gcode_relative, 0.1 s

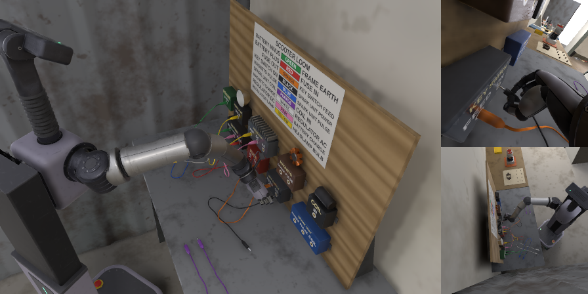R 494 -512 61, 38 -30 -87, -62 -79 0, 2, tips 15 28 91, 16 47 92, 6 37 55, -8 35 49. Base. Camera -340 -833 1062, 64 41 -65, 54 -84 0

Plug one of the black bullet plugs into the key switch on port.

G91 G1 X1.3 Y0.1 Z-0.2 A0.0 B0.0 C0.0 S0.0
